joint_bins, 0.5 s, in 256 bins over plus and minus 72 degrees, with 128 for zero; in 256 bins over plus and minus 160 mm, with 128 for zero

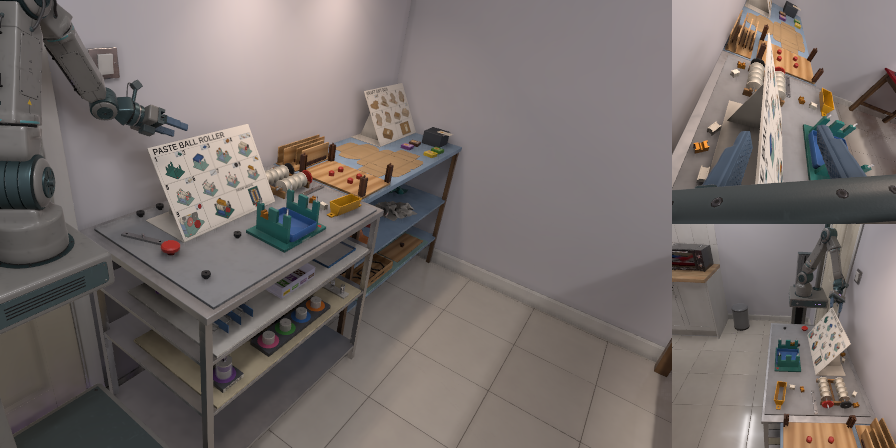R joints -48 20 -17 129 -115 41 118, 574 157 316, 88 -21 -43, 3 -87 49, 64. Torso joints 594. Base. Camera -294 -1007 804, 74 47 -48, 58 -81 12

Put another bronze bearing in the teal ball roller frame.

128 131 129 128 127 129 131 148 128 128 128 128
